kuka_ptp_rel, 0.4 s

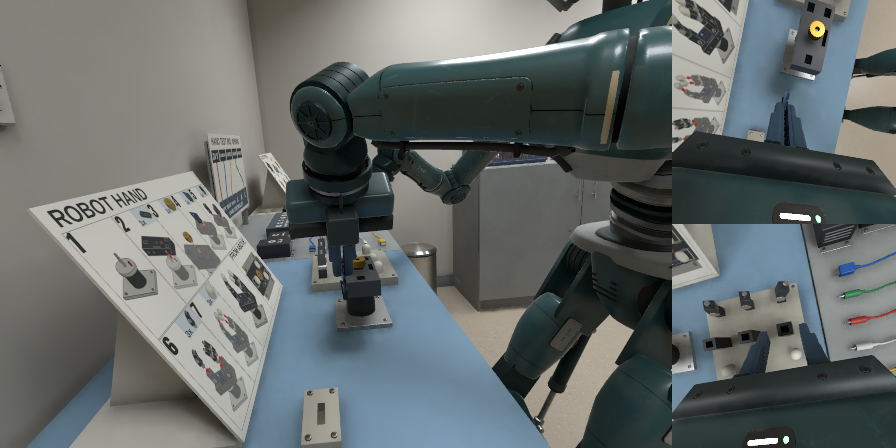R joints 20 40 -24 125 -150 94 39, 462 -240 94, 53 1 -85, 1 -100 0, 42. L joints 75 51 -74 90 -76 77 -54, 507 192 148, 0 -48 -88, -100 -1 0, 3. Torso joints 386. Base. Camera 520 631 301, -2 -97 -22, -100 4 -8

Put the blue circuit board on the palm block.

L: PTP_REL {A1 2.85, A2 -6.25, A3 -0.36, A4 8.92, A5 -3.57, A6 -1.49, A7 15.95}
L: GRIP(0.0)
